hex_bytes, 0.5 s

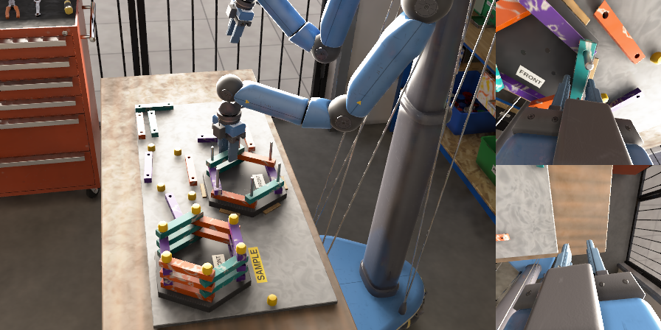R -13 906 1855, -26 96 11, -34 -20 92, 32. L -14 1058 1391, 0 100 -1, -66 0 75, 32. Base. Camera 2020, 3 62 78, 100 -4 0

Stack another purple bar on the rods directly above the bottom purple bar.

800800800800800800A9079C8A94B78067EB8C7A90800800800
